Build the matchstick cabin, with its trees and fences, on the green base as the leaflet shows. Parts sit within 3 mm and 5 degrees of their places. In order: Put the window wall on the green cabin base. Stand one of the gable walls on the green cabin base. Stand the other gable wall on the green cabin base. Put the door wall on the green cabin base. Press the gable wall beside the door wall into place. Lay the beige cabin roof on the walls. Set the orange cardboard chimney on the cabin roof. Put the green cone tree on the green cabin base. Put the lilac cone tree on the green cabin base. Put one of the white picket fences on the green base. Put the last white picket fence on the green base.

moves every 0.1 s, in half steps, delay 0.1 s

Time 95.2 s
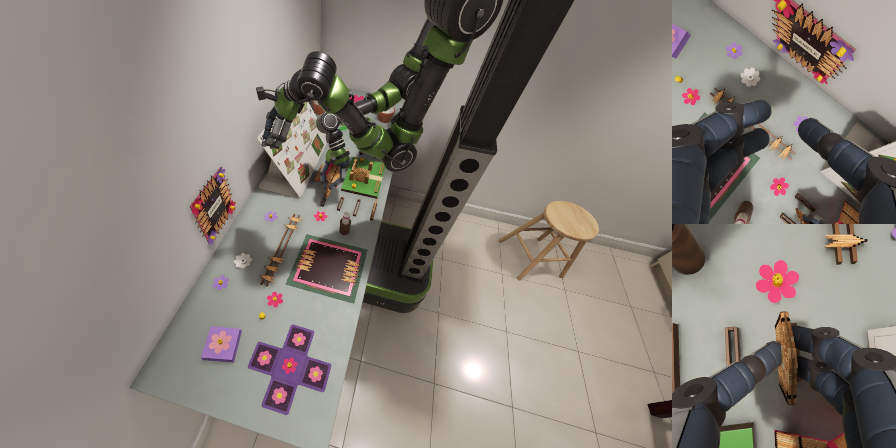C552 R505708459476586455404487526000t500493644i512509646m488507647e576639530 L460628420451585483467500594020t500519645i512482647m488482647e552641432

hold
hold
hold
hold
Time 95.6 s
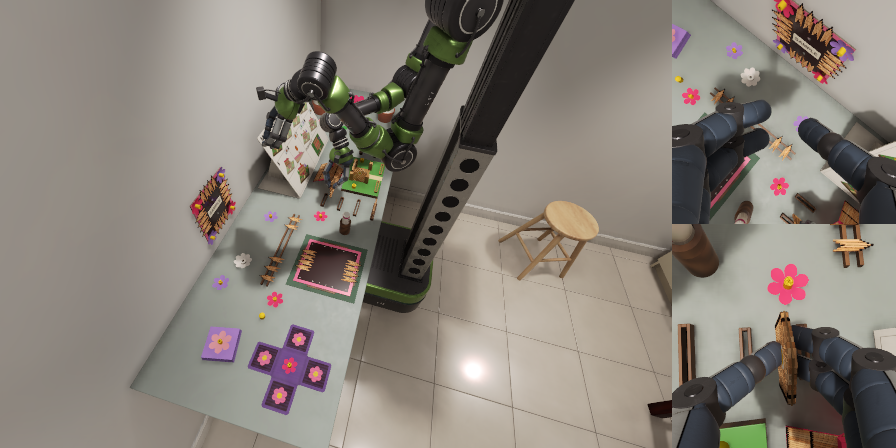C552 R507707458476586455404487526000t500493644i512509646m488507647e577640531 L460628420451585483467500594020t500519645i512482647m488482647e552641432

hold
R505478502500502500500
R508458508500506500500
R516436517500516500500
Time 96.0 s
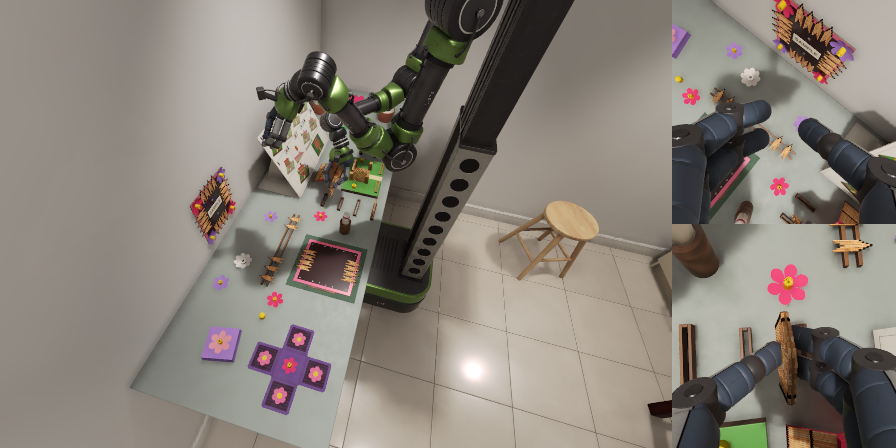C552 R507704459476586455405487527000t500493644i512509646m488507647e578640531 L460628420451585483467500594020t500519645i512482647m488482647e552641432

R524430531498528501500
R533436543498538501500
R539450551499544503500
R542468554501546502500
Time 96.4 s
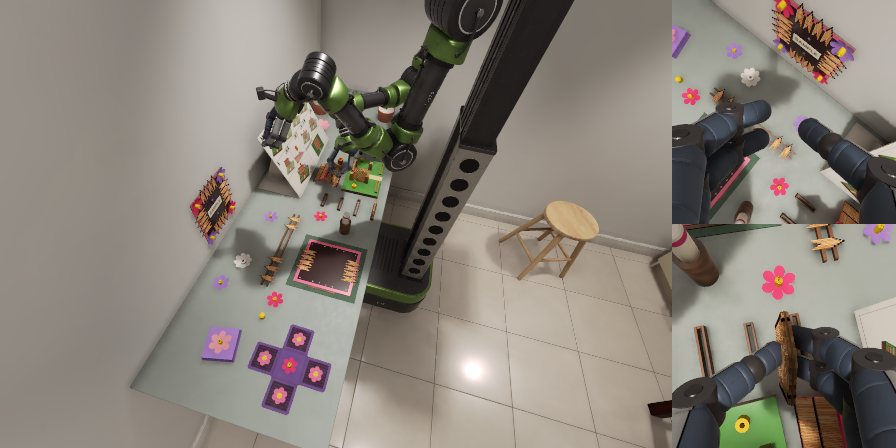C552 R511694465467586460412487545000t500493644i512509646m488507647e589642538 L460628420451585483467500594020t500519645i512482647m488482647e552641432

R542480554501548502500
R541488552500548500500
R541494552500548500500t500525485i500478488m500475486
R539496553501548502500
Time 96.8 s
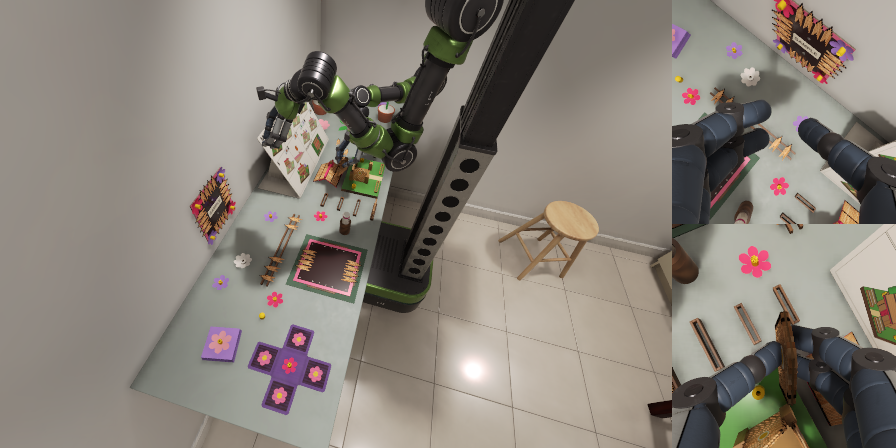C552 R518691474457586471428487568000t500493644i512509646m488507647e603643546 L460628420451585483467500594020t500519645i512482647m488482647e552641432

R541498552501548502500
R541498552501548502500
R541500552501548502500
R539500551501548502500
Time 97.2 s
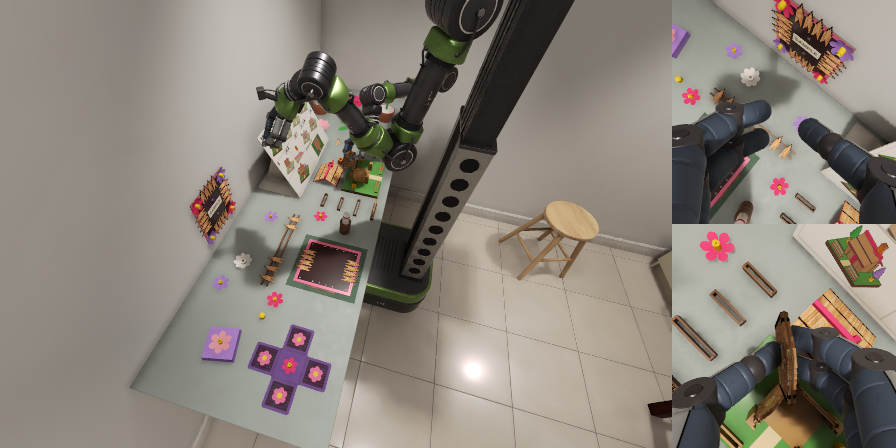C552 R524691483451586485450486585000t500492644i512509646m488507647e615641554 L460628421451585483467500594020t500519645i512482647m488482647e552641432

R539500551501548502500
R539498551501548502500
R539498553500548500500
R539500551500548500500
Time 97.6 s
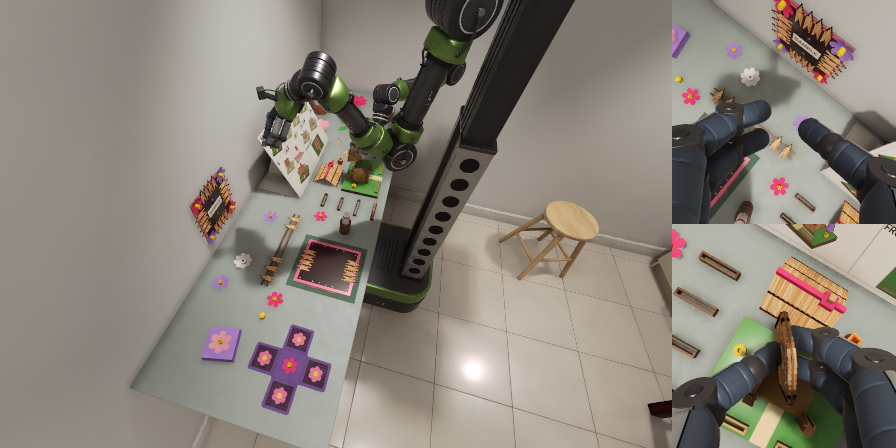C552 R530691493448586500476485596000t500492644i512509646m488507647e623637563 L460628421451585483467500594020t500519645i512482647m488482647e552641432

R539500551501548502500
R539500551501548502500
R539498551501546502500
R536502550500544500500
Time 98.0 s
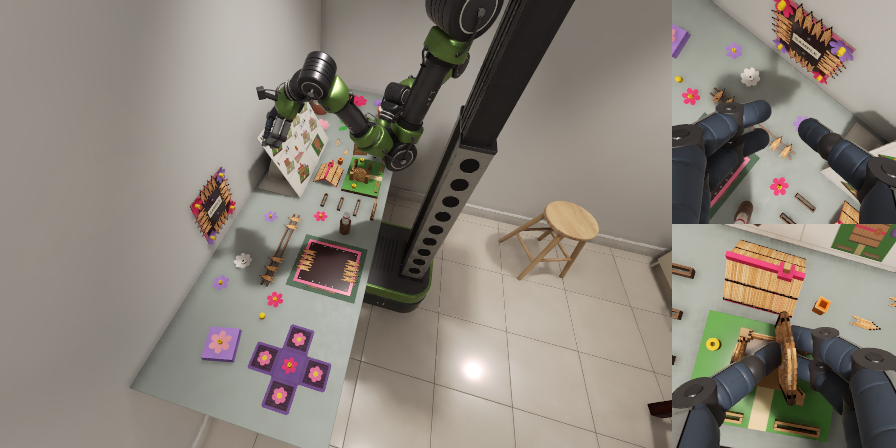C552 R536691502450585515503485599000t500492644i512509646m488507647e626634571 L460628421450585483467500594020t500519645i512482647m488482647e552641432

R533506543500540500500
R525516533500532500500
R518524523501522502500
R509520511501512502500
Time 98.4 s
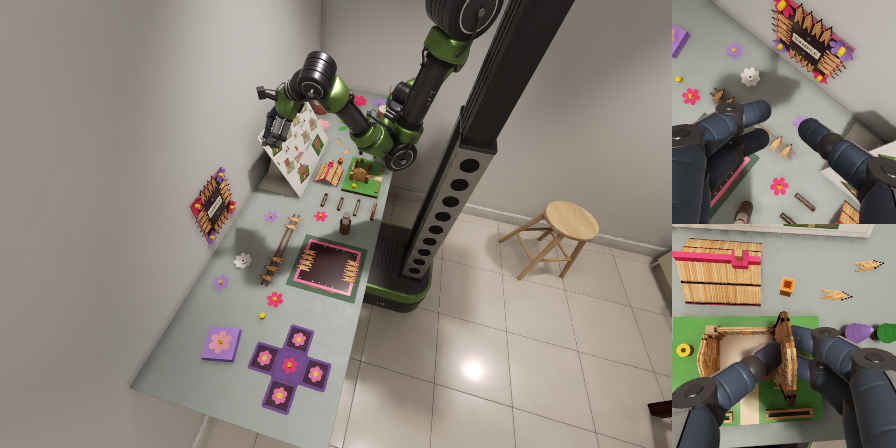C552 R541693508454585524523485596000t500492644i512509646m488507647e627632576 L460628421450585483467500594020t500519645i512482647m488482647e552641432

R506512504
hold
hold
hold
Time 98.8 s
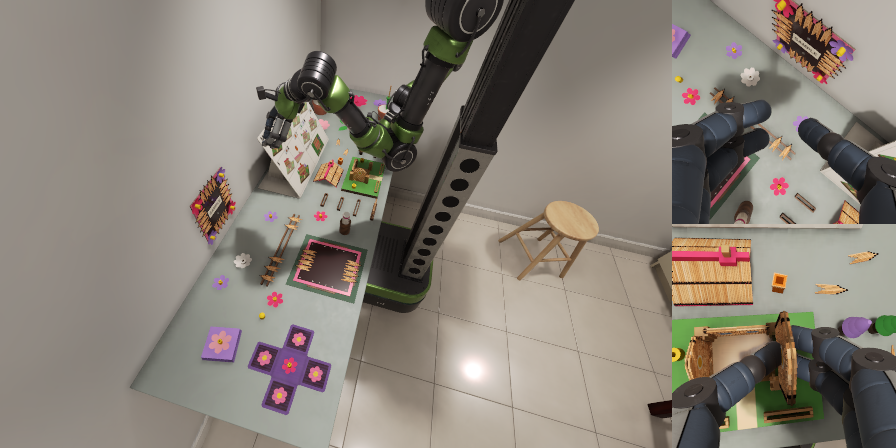C552 R541695509454585526525485596000t500492644i512509646m488507647e626632577 L460628421451585483467500594020t500519645i512482647m488482647e552641432

R502516499502500499500
R502534499
R502550499
R502556499
R502544499
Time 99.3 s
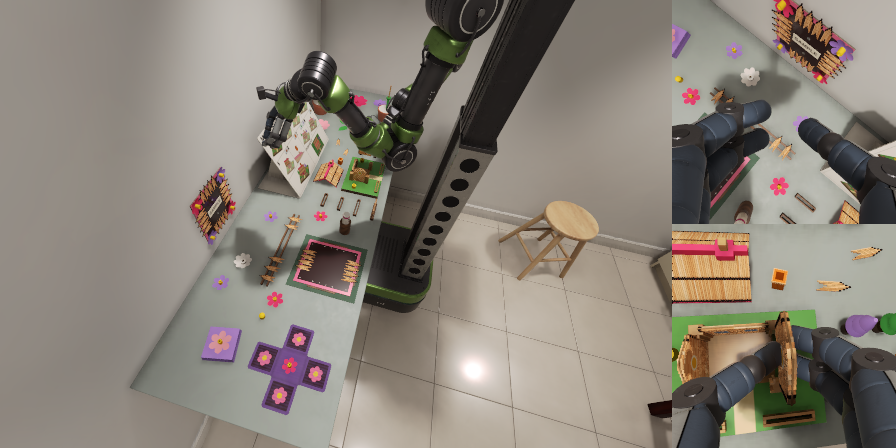C552 R541701509454585526525484595000t500492644i512509646m488507647e625633576 L460628421451585483467500594020t500519645i512482647m488482647e552641432

R503528501
R503512501
hold
R502500499
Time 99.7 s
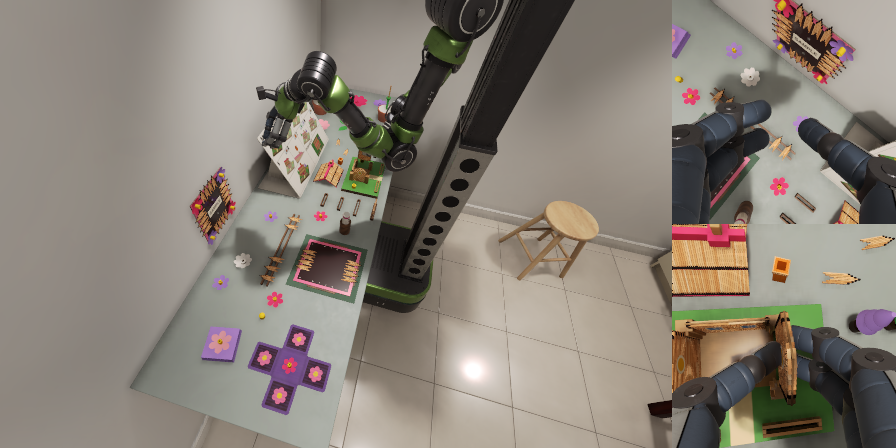C552 R541706509454585526525484595000t500492644i512509646m488507647e624633575 L460628421451585483467500594020t500519645i512482647m488482647e552641432

hold
Rt500524486m500475485
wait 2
R502500499
R502504499499500498500
R502508499
R502510499
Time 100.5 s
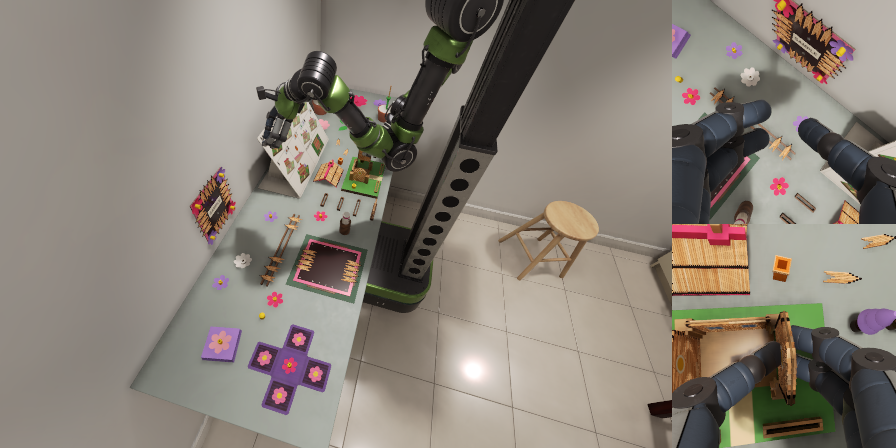C552 R541706509455585526525484596000t500492644i512509646m488507646e625633575 L460628421451585483467500594020t500519645i512482647m488482647e552641432

R502510499
R502510499
R503510501
R503510501
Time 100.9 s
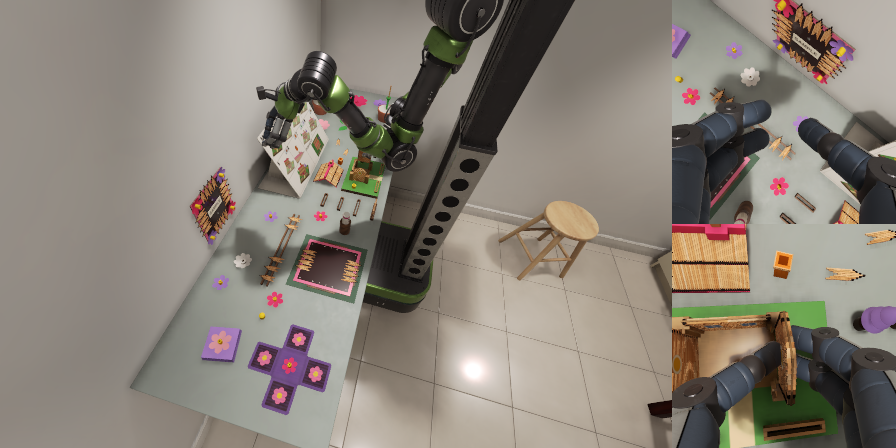C552 R541708509455586526525484596000t500492644i512509646m488507646e624634574 L460628421451585483467500594020t500519645i512482647m488482647e552641432

R502510499498500501500
R502512499
R502514499
R503514501
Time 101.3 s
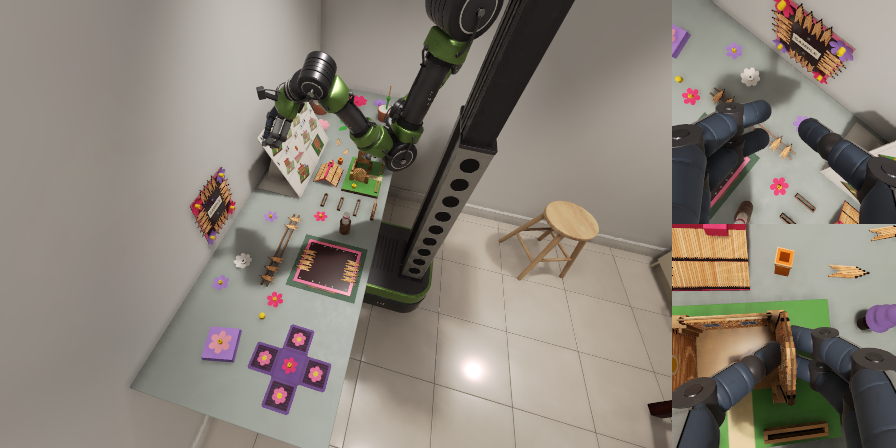C552 R541710509455586525525485596000t500492644i512509646m488507646e624634574 L460628421451585483467500594020t500519645i512482647m488482647e552641432

R502514499
R502512499
R502514499i500477487
R503512501
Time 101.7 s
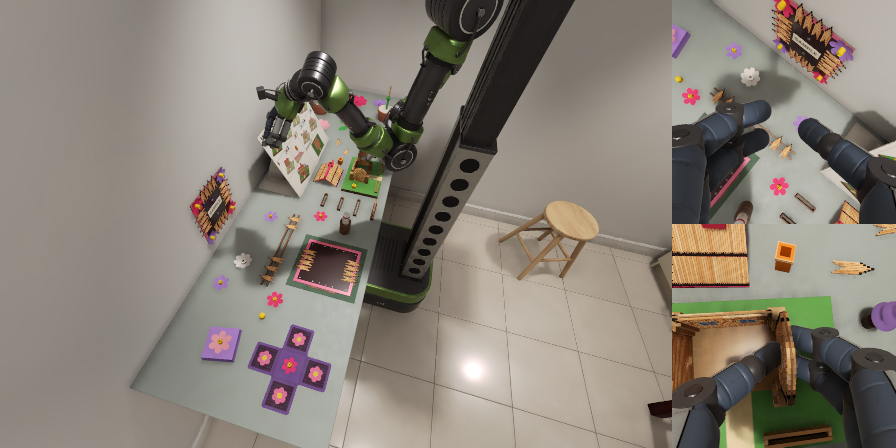C552 R541713509455586525525485596000t500492644i512509646m488507646e624634573 L460628421451585483467500594020t500519645i512482647m488482647e552641432

R503514501
R502514499
R502514499
R502512499
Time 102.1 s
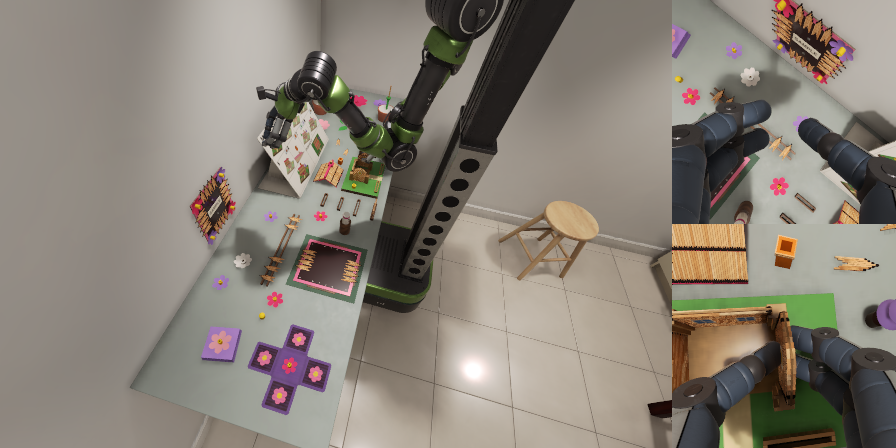C552 R541715509455586525525485596000t500492644i512509646m488507646e623634573 L460628421451585483467500594020t500519645i512482647m488482647e552641432

R503512501
R502510499
R502508499
R502506499
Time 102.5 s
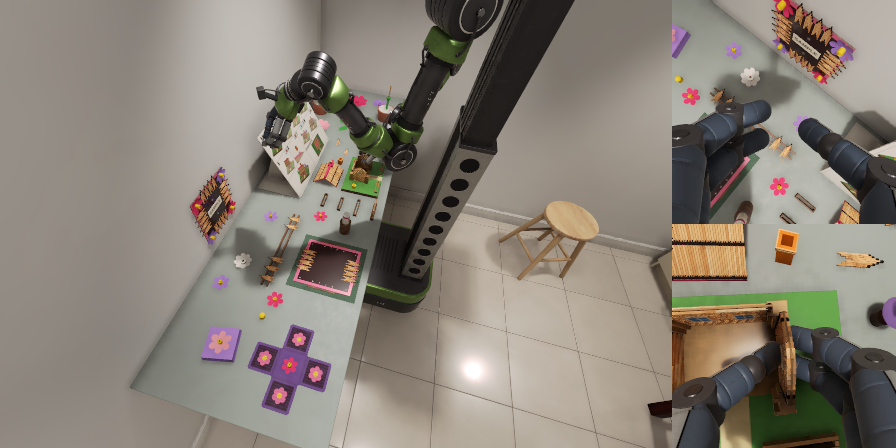C552 R541717509455586525525485596000t500492644i512509646m488507646e623635572 L460628421451585483467500594020t500519645i512482647m488482647e552641432

hold
hold
hold
R502504499
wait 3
R502502499
Rt500518491i500482491m500480489
Rt500506497i500494497m500493497
Rt500499500i500501500m500501500
Rt500498500i500502500m500502500
Rt500497500i500503500m500503500
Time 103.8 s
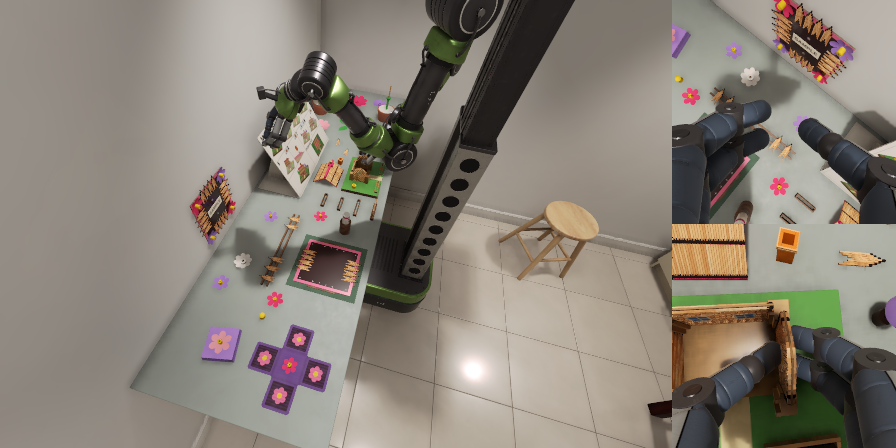C552 R541717509455586525525485596002t500491645i512511646m488509647e623635572 L460628421451585483467500594020t500519645i512482647m488482647e552641432

Rt500496500i500503500m500503500
Rt500493500i500506500m500507499
R503498501t500495501i500504501m500506500
Rt500496501
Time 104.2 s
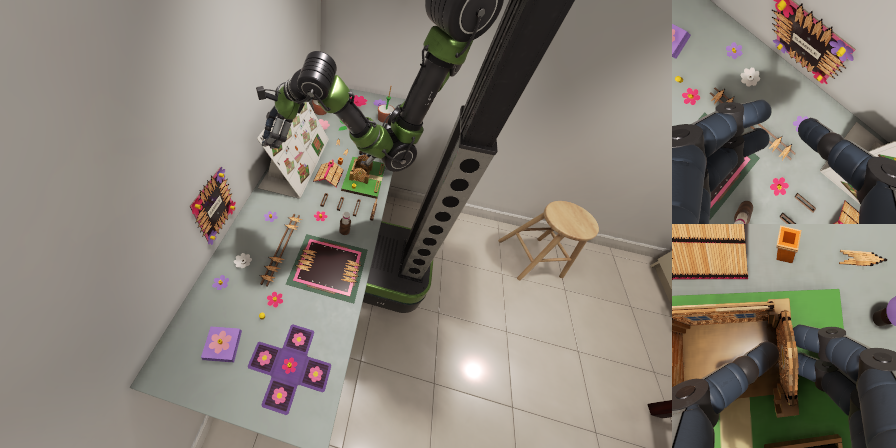C552 R541718508455586525525485596012t500485645i512515646m488514646e623635572 L460628421451585483467500594020t500519645i512482647m488482647e552641432

hold
R502496499
R502480499
R502460499t500498500i500501500m500502500
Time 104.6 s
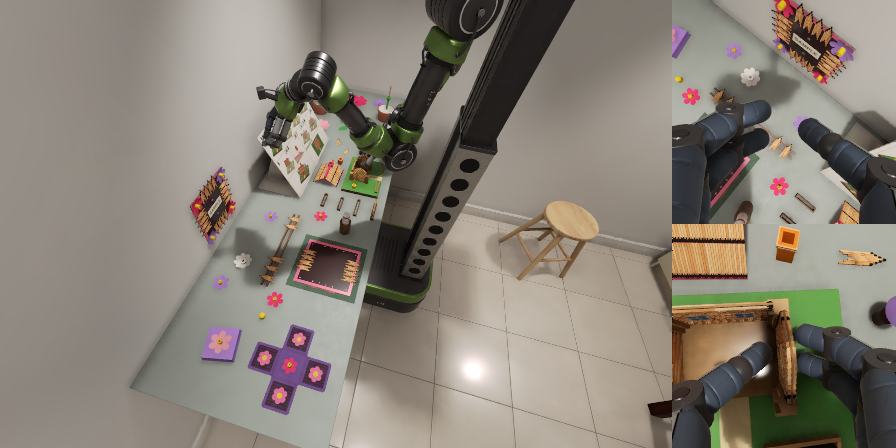C552 R541717509455586525525485596017t500483646i512517647m488516647e623635572 L460628421450585483467500594020t500519645i512482647m488482647e552641432

R504432500500498500500
R511420500500492500500
R524434494500480500500
R535462490500466500500
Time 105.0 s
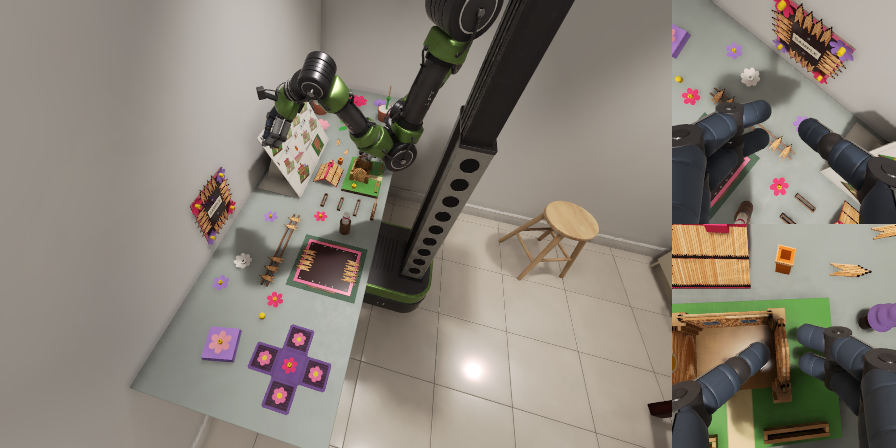C552 R542707508454586524522485596020t500481646i512518647m488518647e626632576 L460628421451585483467500594020t500519645i512482647m488482647e552641432

R540488486500458500500
R538502482499454498500
R532508478499454498500
R527508476499454498500
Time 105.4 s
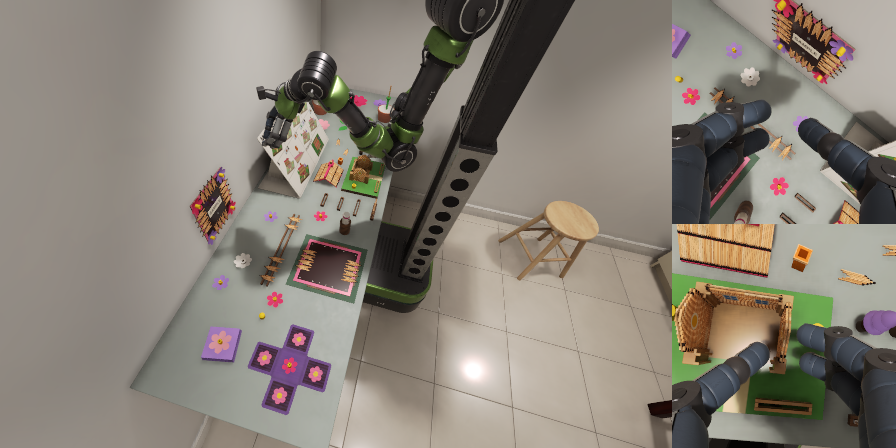C552 R548704506450586513499485599020t500481646i512518647m488518647e629630580 L460628421451585483467500594020t500519645i512482647m488482647e552641432

R523508471499454498500
R518506466499454498500
R514508460499454498500
R508506456499454498500
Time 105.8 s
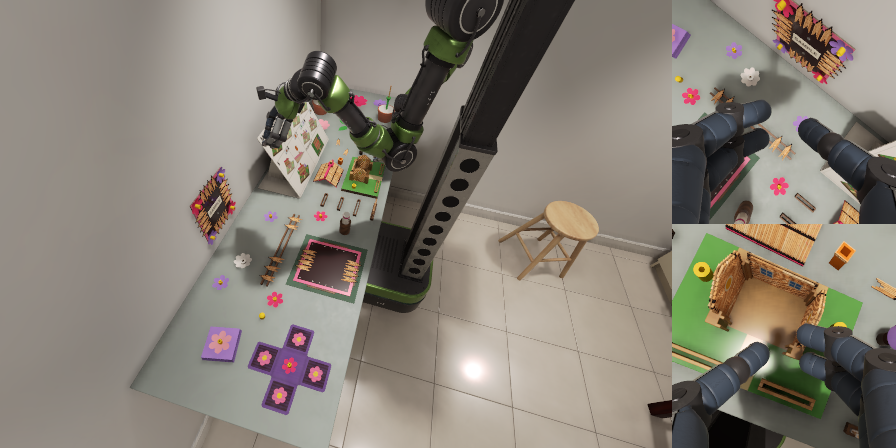C552 R552705500450586499472485595020t500481646i512518647m488518647e630630578 L460628421451585483467500594020t500519645i512482647m488482647e552641432

R505506450499454498500
R501506445499454498500
R499506440499454498500
R497508436501454497500
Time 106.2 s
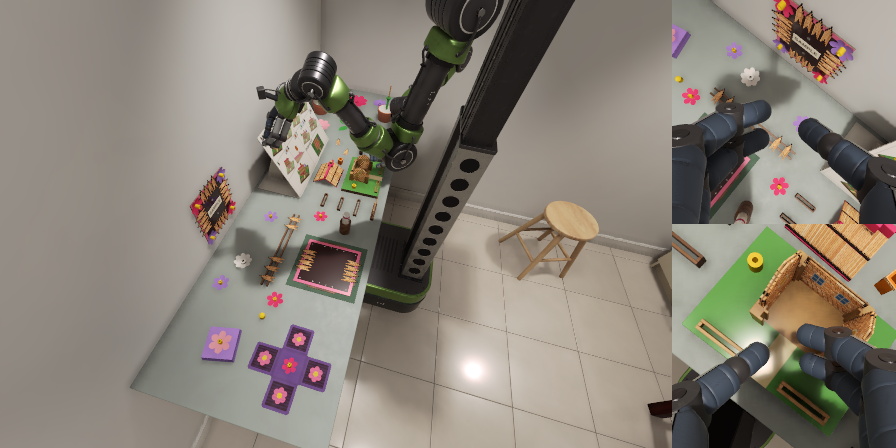C552 R552707492453587486448486584020t500481646i512518647m488518647e627633573 L460628421451585482467500594020t500519645i512482647m488482647e552641432

R496508428501454497500
R496508422501454497500
R494506414501454497500
R492506408501452497500
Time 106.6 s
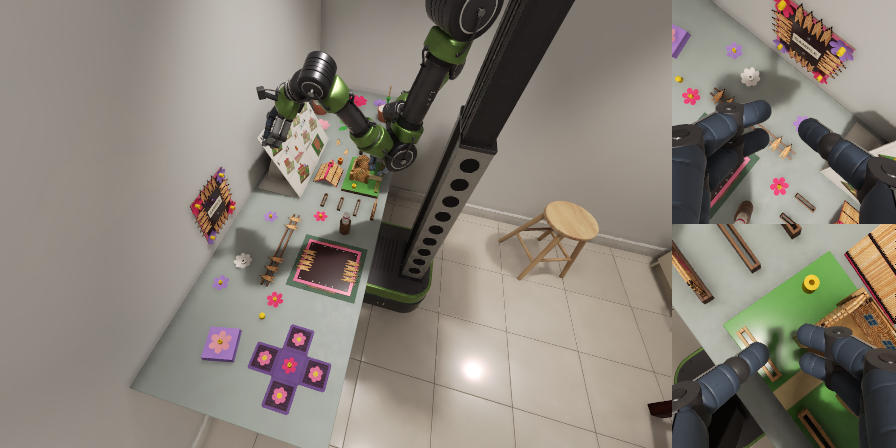C552 R551708479459587474427486567020t500481646i512518647m488518647e618638565 L460628421451585482467500594020t500519645i512482647m488482647e552641432

R493506399501454497500
R493506395501454497500
R495506394501458497500
R497504399499460498500
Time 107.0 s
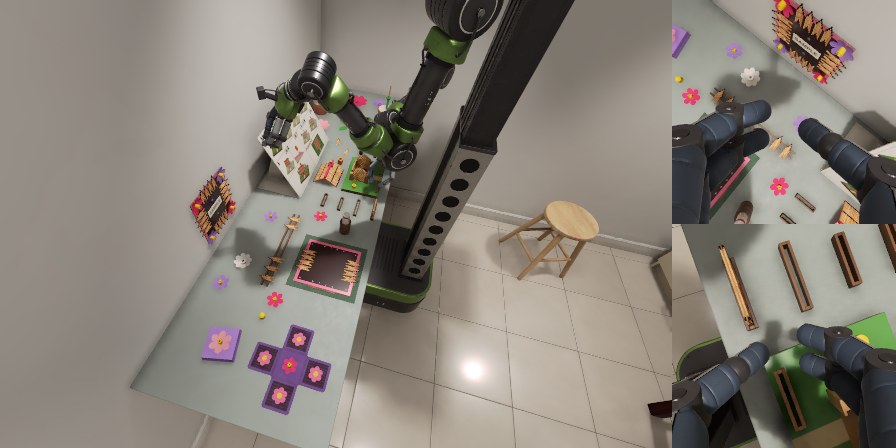C552 R550710462469588465412486545020t500481646i512518647m488518647e605642552 L460628421451585482467500594020t500519645i512482647m488482647e552641432

R500504418499468498500
R502502438500476500500
R502500464
hold
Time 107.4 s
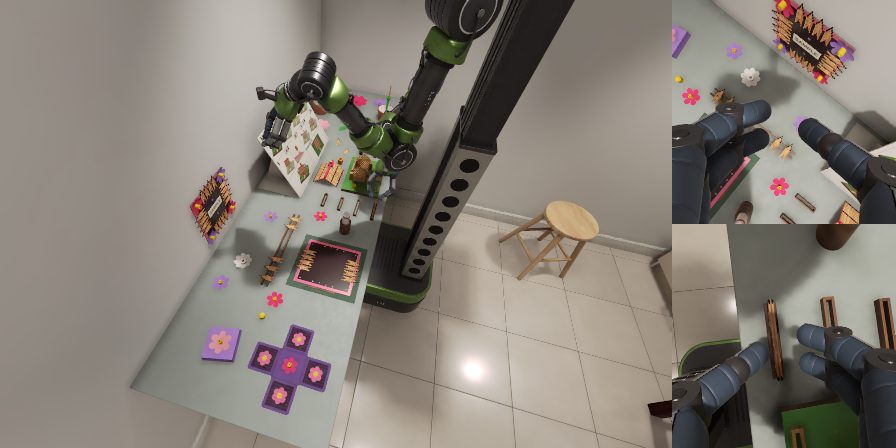C552 R550710448476588460405487528020t500481646i512518647m488518647e597643542 L460628420451585483467500594020t500519645i512482647m488482647e552641432

hold
hold
hold
R501500502
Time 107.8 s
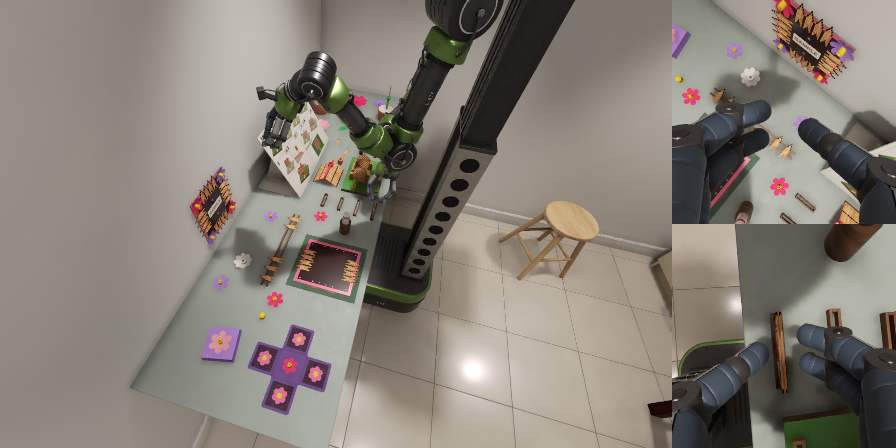C552 R550710447476588460405487527020t500481646i512518647m488518647e597643542 L460628421451585483467500594020t500519645i512482647m488482647e552641432

R501510502
R501526502
R501544502500498500500
R501560502
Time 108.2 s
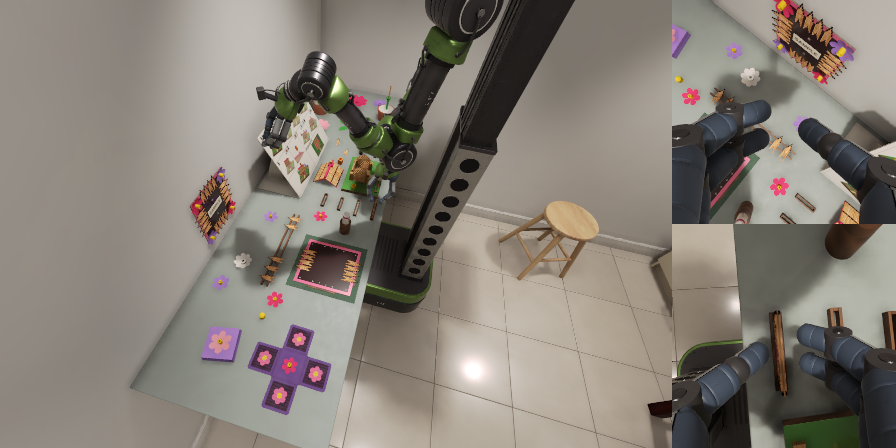C552 R550714447477588460405487527020t500481646i512518647m488518647e596643541 L460628420451585483467500594020t500519645i512482647m488482647e552641432

R501558502
R503544503
R503526501
R503512501
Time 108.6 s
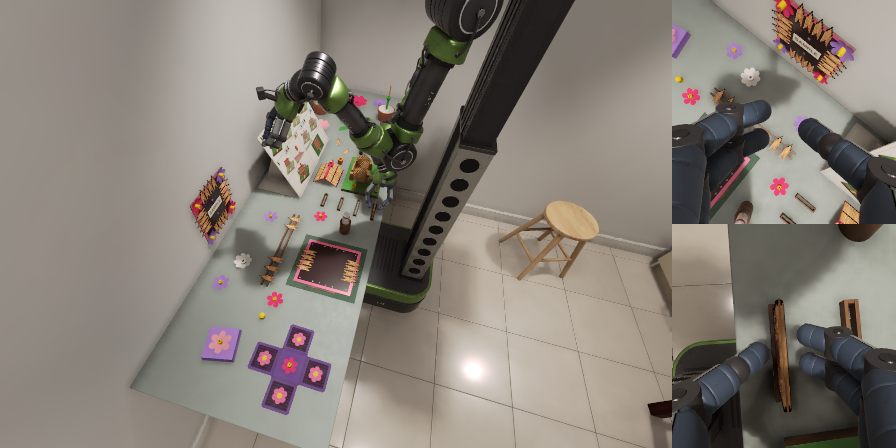C552 R549722447477588459404487526020t500481646i512518647m488518647e595643539 L460628420451585483467500594020t500519645i512482647m488482647e552641432

R503506501
hold
hold
Rt500504500i500495500m500495500
Rt500505500i500494500
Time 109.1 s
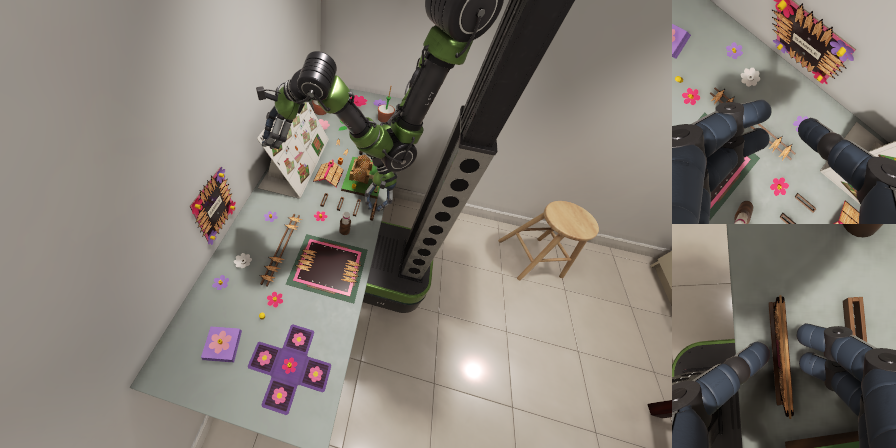C552 R550723447477588459404487526020t500481646i512518647m488518647e595643539 L460628420451585483467500594020t500519645i512482647m488482647e552641432

Rt500505500i500494500m500495500
Rt500505500i500494500m500494500
Rt500505500i500494500m500494500
Rt500505500i500494500m500494500
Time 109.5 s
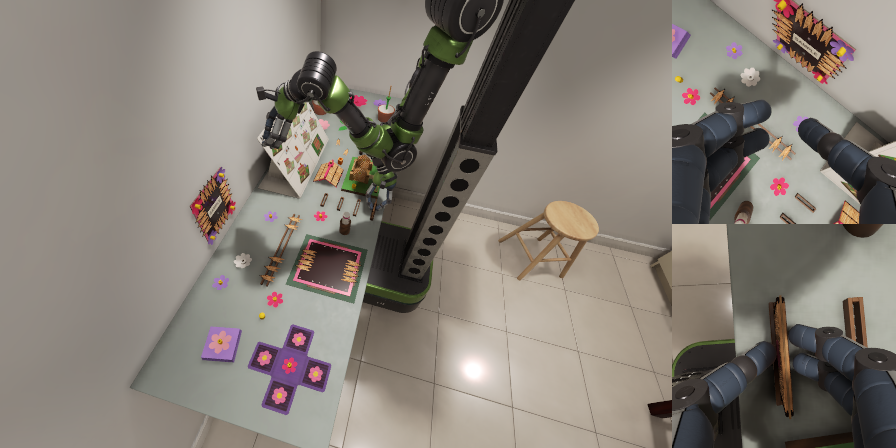C552 R549723447477588459404487526007t500487646i512510647m488511647e595643539 L460628420451585483467500594020t500519645i512482647m488482647e552641432

Rt500505500i500494500m500494500
Rt500506497i500494497m500496498
Rt500516491i500486493m500488494
Rt500526484i500478488m500481489
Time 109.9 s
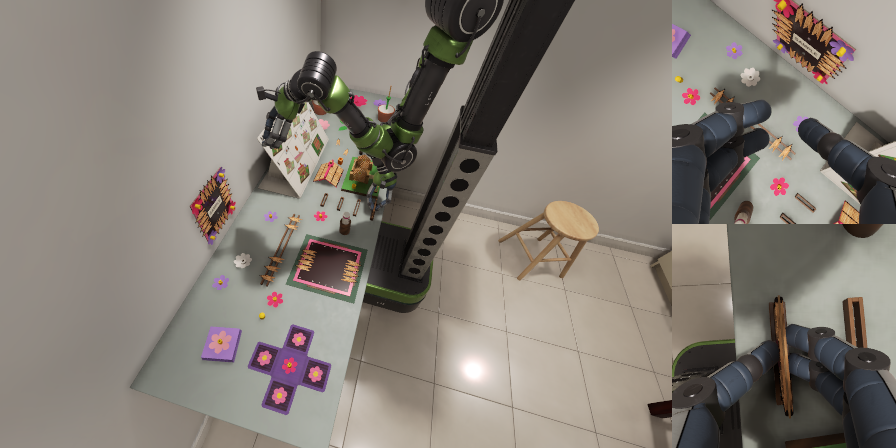C552 R550723447477588459404487526001t500490646i512508648m488507647e595643539 L460628420451585483467500594020t500519645i512482647m488482647e552641432

Rt500528482i500476486m500479488
R503494501t500527483m500479488
R503488501
R503480501t500526484
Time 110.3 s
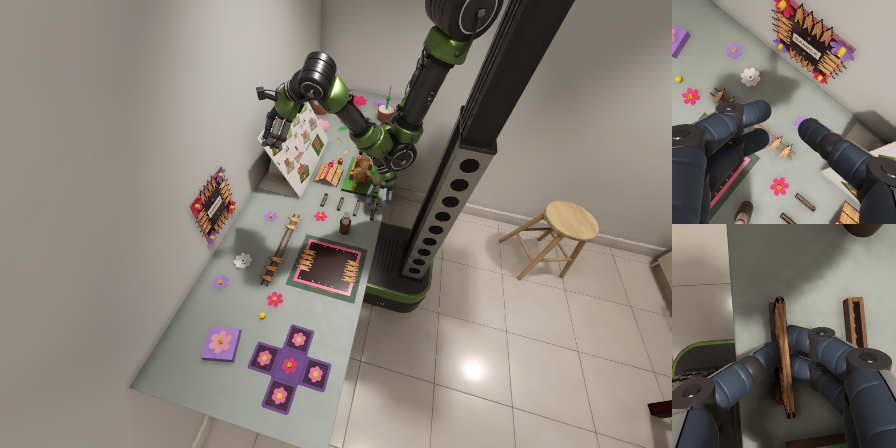C552 R550723447477588459404487526000t500491644i512507647m488506646e595643539 L460628420451585483467500594020t500519645i512482647m488482647e552641432

R501472502
R497460503
R491450504
R479448507
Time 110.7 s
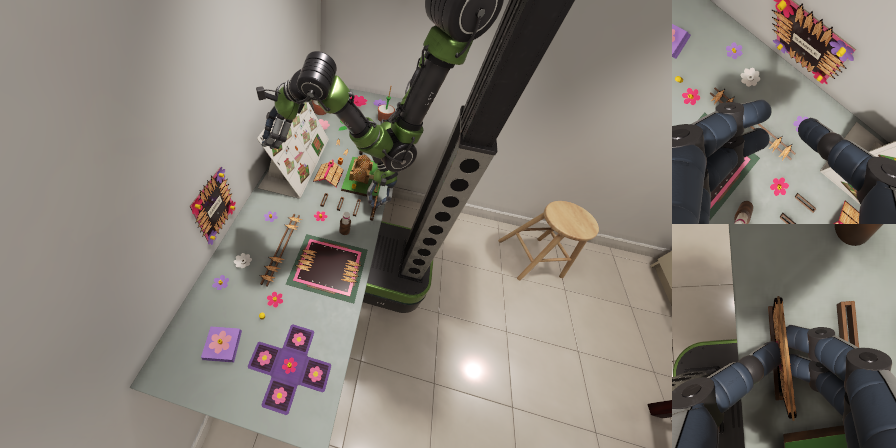C552 R549718447477588459404487526000t500491644i512507647m488507646e596643540 L460628420451585483467500594020t500519645i512482647m488482647e552641432

R468454511
R464466513
R468478511
R481488506
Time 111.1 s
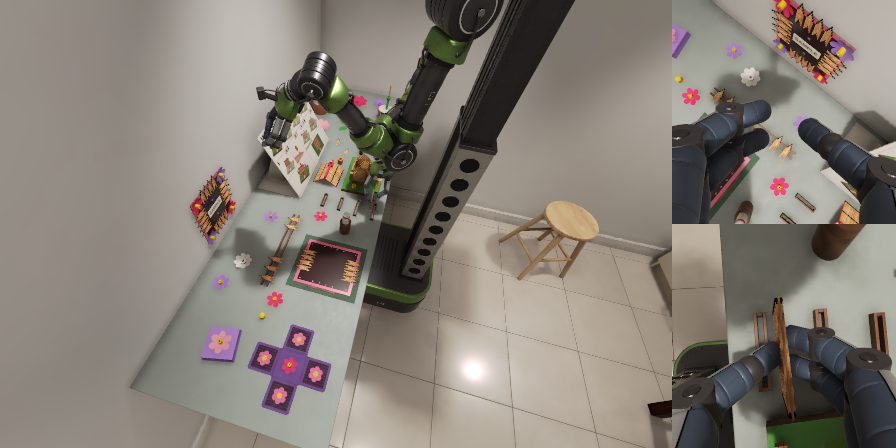C552 R544711448477588459404487526000t500491644i512507647m488507646e595643540 L460628420451585483467500594020t500519645i512482647m488482647e552641432

R493494503
hold
hold
hold
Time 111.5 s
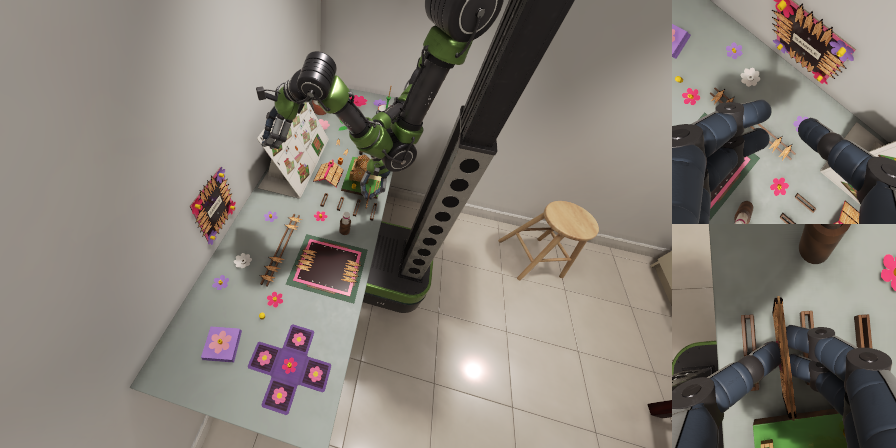C552 R542710449477588459404487526000t500491644i512507647m488507646e595643539 L460628420451585483467500594020t500519645i512482647m488482647e552641432

R504494520
R506488541500502500500
R510482570
R514476590
R515472609498502501500
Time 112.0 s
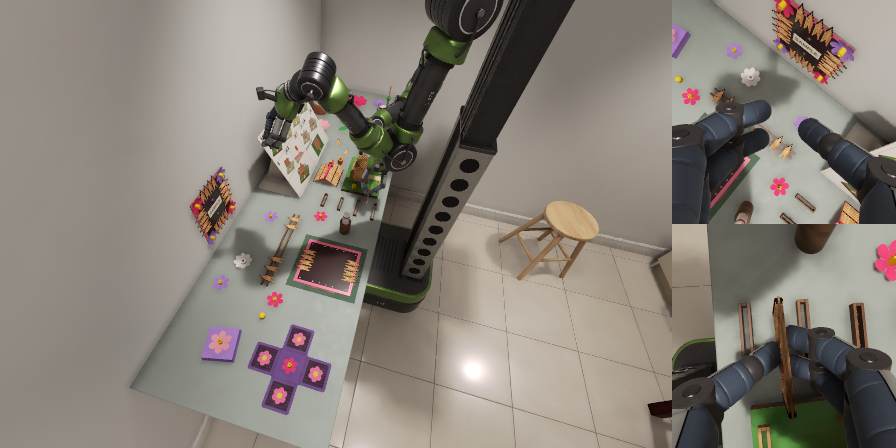C552 R542708456477588460405487527000t500491644i512507647m488507646e600643545 L460628420451585483467500594020t500519645i512482647m488482647e552641432

R517468619
R517468623498502501500
R516466621
R515470615500502500500
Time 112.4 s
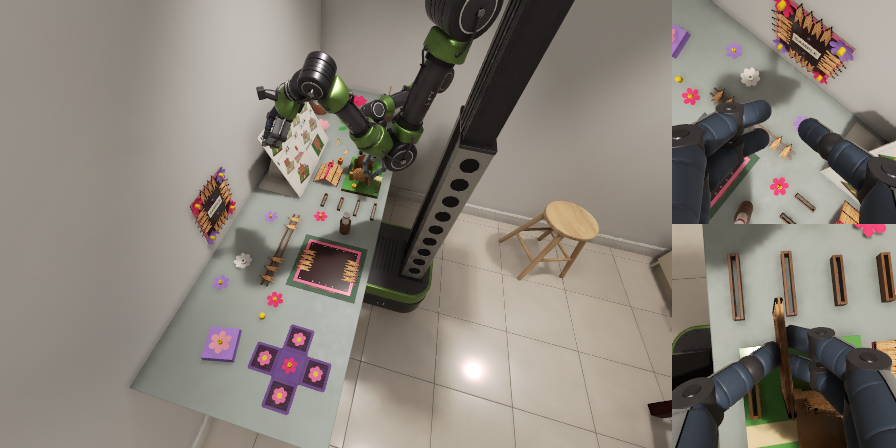C552 R545702476476588458405487528000t500491644i512507647m488507646e614641553 L460628421450585483467500594020t500519645i512482647m488482647e552641432

R513472605
R511478584
R508484562501502502500t500526485i500475486
R506492534
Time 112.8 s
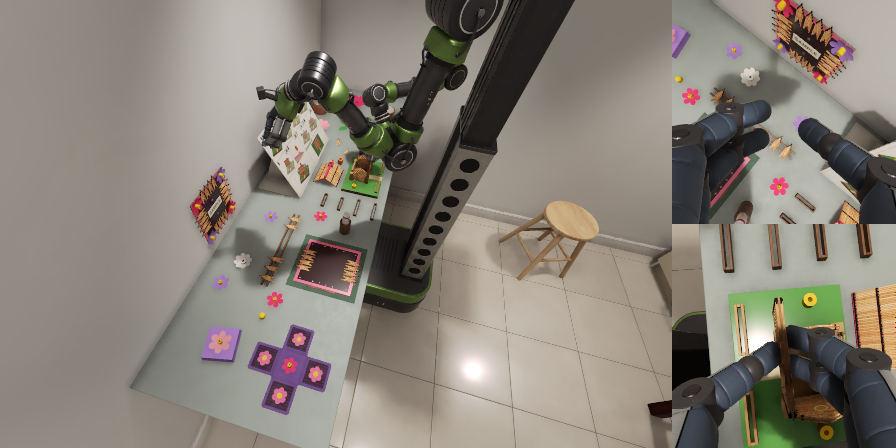C552 R547698493476588458405488528000t500491644i512507647m488507646e624639553 L460628421451585483467500594020t500519645i512482647m488482647e552641432

R504496516
hold
hold
hold
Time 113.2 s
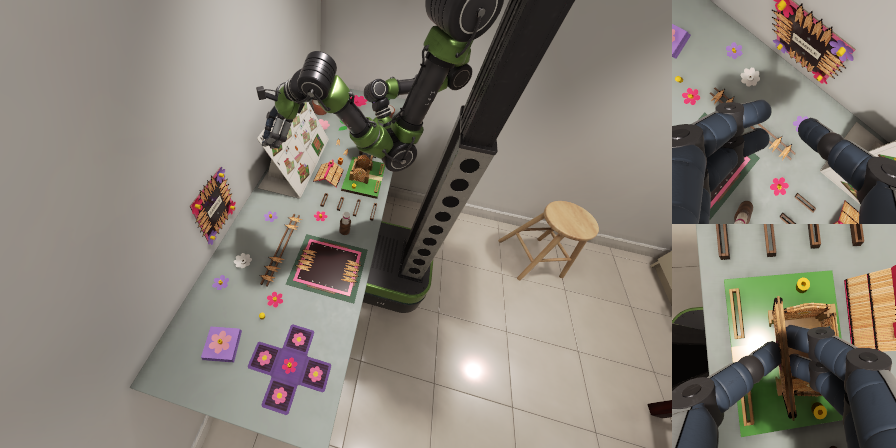C552 R547697496475588459405487529000t500491644i512507647m488507646e625638553 L460628421451585483467500594020t500519645i512482647m488482647e552641432

R501516502
R501534502
R501552502
R503556501
R503544501
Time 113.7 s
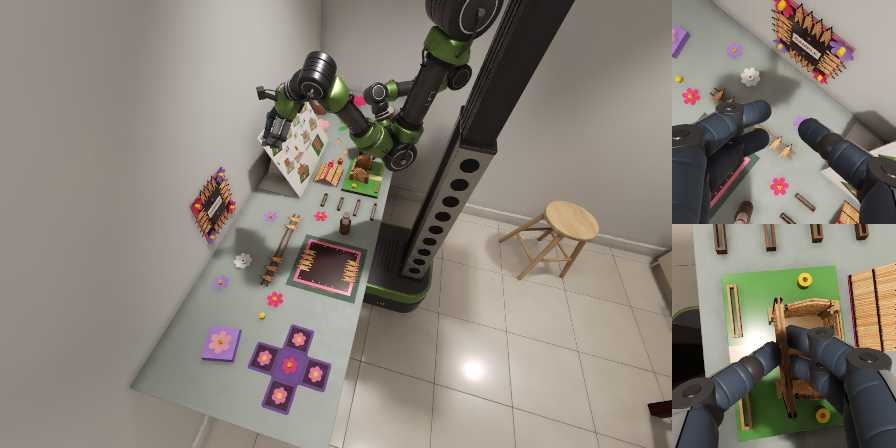C552 R547703496475588459405487529000t500491644i512507647m488507646e624639552 L460628421451585483467500594020t500519645i512482647m488482647e552641432

R502528499
hold
R502504499
hold
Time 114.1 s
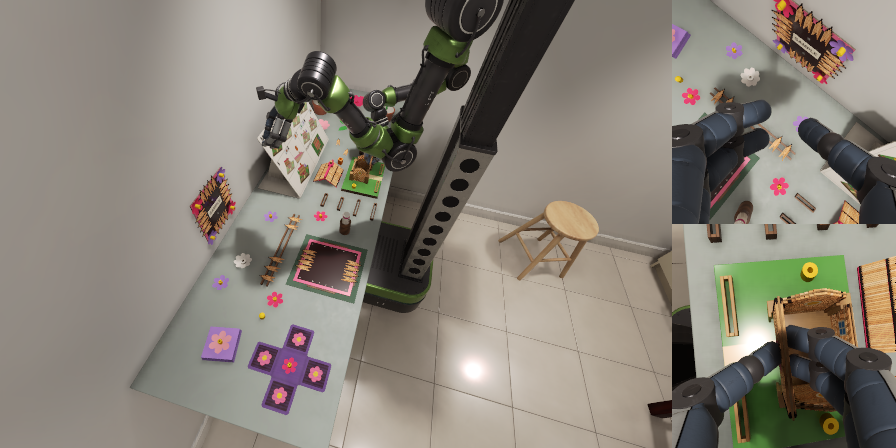C552 R547708496475588459405487529000t500491644i512507647m488507646e624639552 L460628421451585483467500594020t500519645i512482647m488482647e552641432

hold
R503502501499500498500
R503506501
R503510501
R502510499
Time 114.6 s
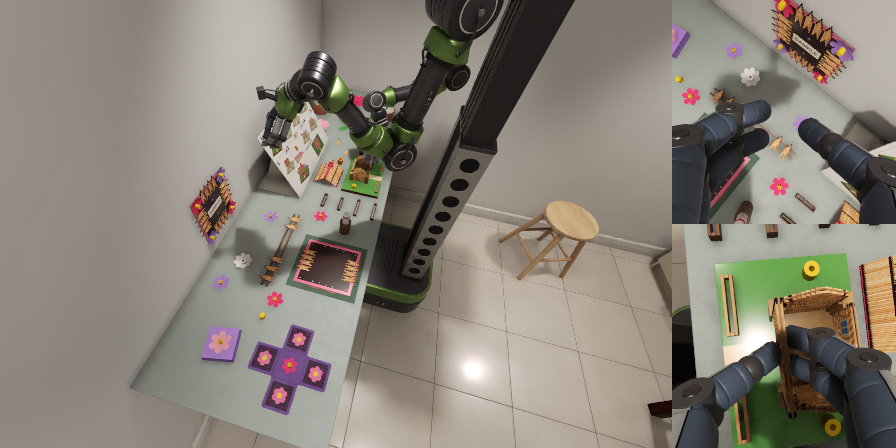C552 R547709496476588458405488529000t500491644i512507647m488507646e624639552 L460628421451585483467500594020t500519645i512482647m488482647e552641432

R502508499
R502508499
R503510501
R503512501
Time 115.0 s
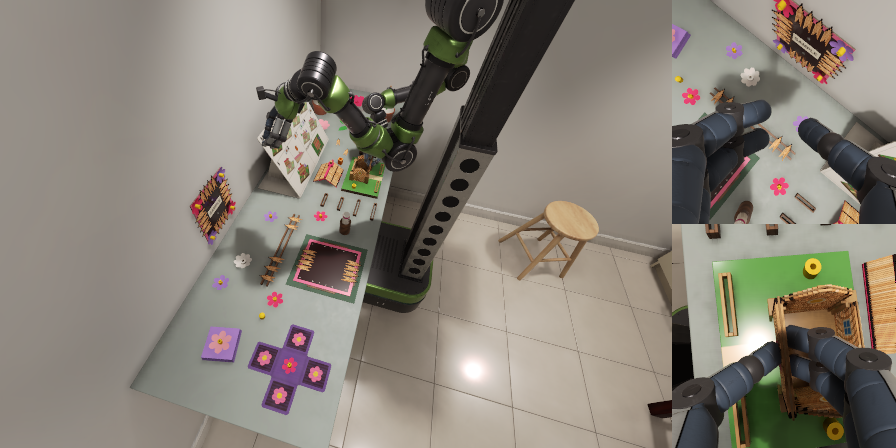C552 R547710496476588458405488529000t500491644i512507647m488507646e623639552 L460628421451585483467500594020t500519645i512482647m488482647e552641432

R503514501
R502516499
R501518497
R501518497502500499500
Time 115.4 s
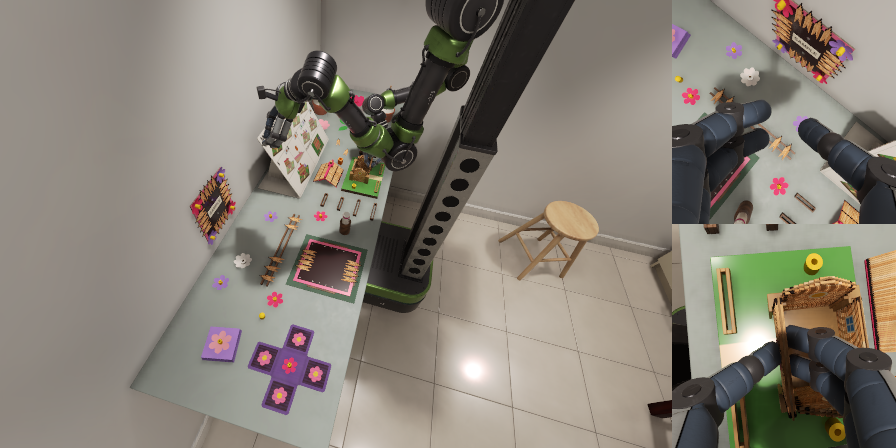C552 R547713496476588458405488529000t500492644i512507647m488507646e623639551 L460628421451585482467500594020t500519645i512482647m488482647e552641432

R502512499
R503512501
R503512501t500525485i500474484
R503514501
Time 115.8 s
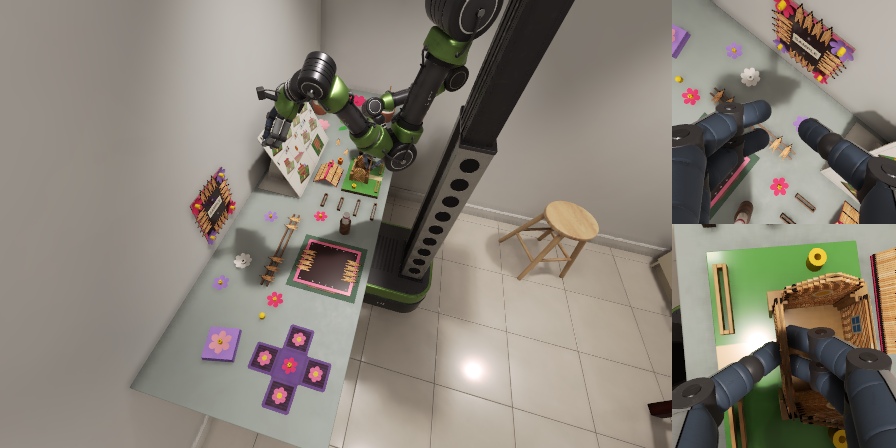C552 R547715496476588459405488529000t500491644i512507647m488507646e622639551 L460628421451585483467500594020t500519645i512482647m488482647e552641432

R502514499
R502514499
R502514499
R503512501
